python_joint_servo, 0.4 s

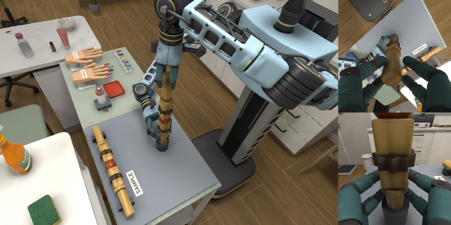R joints 39 36 -61 76 140 -54 -10, 485 -12 109, 0 99 -17, 100 0 0, 28, tips 19 -22 131, 19 22 130, -19 21 130, -19 -19 131. L joints 116 4 -87 61 110 -106 -68, 488 -12 406, 0 0 -100, 61 79 0, 25, tips 19 21 131, 19 -21 131, -19 -21 131, -19 21 131. Torso joints 685. Base. Camera 732 381 825, -35 -52 -78, -87 48 7
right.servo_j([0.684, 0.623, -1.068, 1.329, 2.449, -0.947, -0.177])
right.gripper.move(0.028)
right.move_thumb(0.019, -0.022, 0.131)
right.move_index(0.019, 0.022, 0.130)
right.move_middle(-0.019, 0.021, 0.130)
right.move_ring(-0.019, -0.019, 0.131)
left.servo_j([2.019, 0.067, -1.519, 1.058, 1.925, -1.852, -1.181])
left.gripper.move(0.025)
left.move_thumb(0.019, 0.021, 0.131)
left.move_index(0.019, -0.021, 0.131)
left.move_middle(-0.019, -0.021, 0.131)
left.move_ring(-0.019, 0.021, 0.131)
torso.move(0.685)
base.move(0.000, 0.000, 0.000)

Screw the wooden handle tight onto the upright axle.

right.servo_j([0.684, 0.626, -1.068, 1.331, 2.448, -0.947, -0.176])
right.gripper.move(0.014)
right.move_thumb(0.018, 0.007, 0.118)
right.move_index(0.018, -0.023, 0.099)
right.move_middle(-0.020, -0.024, 0.097)
right.move_ring(-0.020, 0.024, 0.102)
left.servo_j([2.067, 0.066, -1.598, 1.052, 2.003, -1.813, -0.216])
left.gripper.move(0.016)
left.move_thumb(0.019, 0.016, 0.131)
left.move_index(0.019, -0.015, 0.131)
left.move_middle(-0.019, -0.016, 0.131)
left.move_ring(-0.019, 0.017, 0.131)
